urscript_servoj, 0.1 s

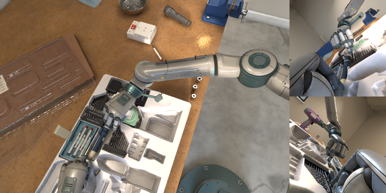R joints 82 19 79 48 7 -60 -80, 648 58 84, 7 56 -83, 7 82 56, 0, tips 21 45 80, 18 50 119, 6 37 88, -8 32 78, -20 32 71. L joints 115 31 13 69 68 -64 -106, 645 204 78, 21 -40 -89, -39 80 -45, 0, tips 22 -45 80, 18 -46 118, 6 -36 86, -9 -32 78, -20 -32 71. Torso joints 766. Camera 440 162 738, 25 -36 -90, -84 -54 -2
servoj([1.4241, 0.3241, 1.3739, 0.8437, 0.1307, -1.0465, -1.3965]) # right
rq_move(255) # right
set_thumb([0.021, 0.045, 0.080]) # right
set_index([0.018, 0.050, 0.119]) # right
set_middle([0.006, 0.037, 0.088]) # right
set_ring([-0.008, 0.032, 0.078]) # right
set_little([-0.020, 0.032, 0.071]) # right
servoj([2.0076, 0.5470, 0.2218, 1.1992, 1.1937, -1.1209, -1.8434]) # left
rq_move(255) # left
set_thumb([0.022, -0.045, 0.080]) # left
set_index([0.018, -0.046, 0.118]) # left
set_middle([0.006, -0.036, 0.086]) # left
set_ring([-0.009, -0.032, 0.078]) # left
set_little([-0.020, -0.032, 0.071]) # left
set_torso([0.766])

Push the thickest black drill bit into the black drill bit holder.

servoj([1.4199, 0.2923, 1.3780, 0.7574, 0.1523, -1.1382, -1.3690]) # right
set_index([0.018, 0.050, 0.120]) # right
set_middle([0.006, 0.037, 0.087]) # right
set_little([-0.020, 0.032, 0.070]) # right
servoj([1.9656, 0.5376, 0.2246, 1.1647, 1.1915, -1.1261, -1.8406]) # left
set_thumb([0.021, -0.045, 0.080]) # left
set_index([0.020, -0.037, 0.113]) # left
set_middle([0.006, -0.036, 0.087]) # left
set_torso([0.765])
